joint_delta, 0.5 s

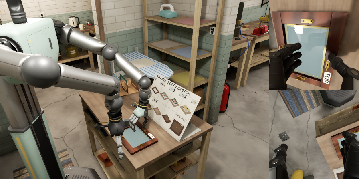R joints 97 31 -125 97 -58 3 43, 525 -197 200, -1 0 -100, -36 93 0, 126, tips 0 -75 145, 23 74 147, 0 74 147, -23 74 147. L joints 68 7 -113 37 -61 21 -15, 564 118 48, -21 -17 -96, 74 62 -27, 64, tips 0 43 145, 23 -38 146, 0 -38 146, -23 -39 147. Torso joints 904. Base. Camera 751 -869 878, -17 86 -48, 99 16 -5

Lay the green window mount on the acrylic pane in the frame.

L501501500501500499500498t500498500i500500500m500500500r500499500 B500500500
